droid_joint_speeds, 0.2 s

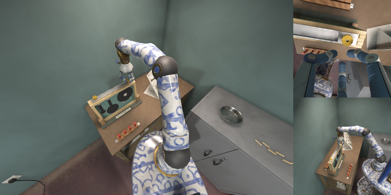R joints 6 41 38 66 -24 81 111, 597 139 342, 1 0 -100, 13 -99 0, 27, tips 0 -21 146, 19 11 146, -19 11 146. Torso joints 576. Base. Camera 14 134 834, 61 -14 -78, -22 -97 0

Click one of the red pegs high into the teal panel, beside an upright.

[0.26, -0.42, 0.05, 0.80, 0.17, -0.38, 0.05, 0.88, 0.000, 0.000, 0.004, 0.002, 0.000, 0.004, -0.001, 0.000, 0.004, 0.000, 0.000, 0.000, 0.00]
